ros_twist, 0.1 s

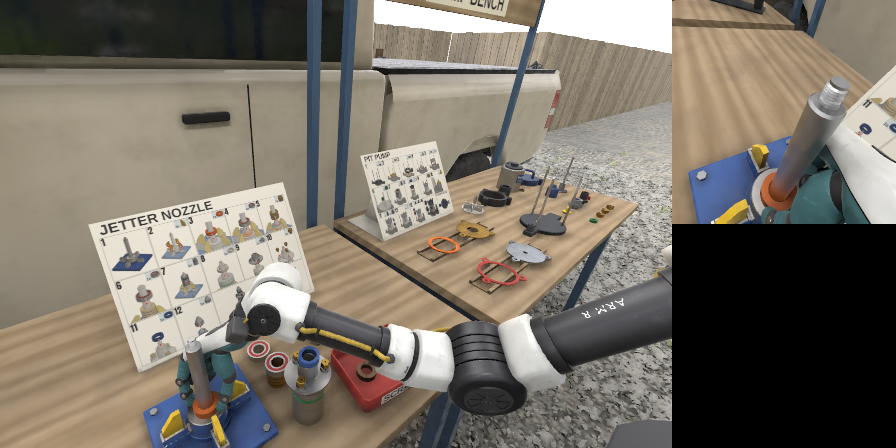R 645 -241 865, 2 37 -93, 99 -11 -2, 24, tips 15 18 124, 15 70 125, 7 45 65, -10 42 58, -22 41 52. Base. Camera 437 82 1377, 3 -88 -47, -100 -5 5

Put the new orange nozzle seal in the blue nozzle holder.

twist: {linear: {x: 0.001, y: -0.008, z: 0.116}, angular: {x: 0.00, y: 0.00, z: 0.00}}
gripper: {position: 0.040}
thumb: {thumb_x: -0.001, thumb_y: -0.058, thumb_z: 0.000}
index: {index_x: 0.000, index_y: 0.082, index_z: -0.001}
middle: {middle_x: 0.000, middle_y: -0.005, middle_z: 0.025}
ring: {ring_x: 0.000, ring_y: 0.000, ring_z: 0.009}
little: {little_x: -0.003, little_y: -0.005, little_z: 0.025}
cmd_vel: {linear: {x: 0.000, y: 0.000}, angular: {z: 0.00}}
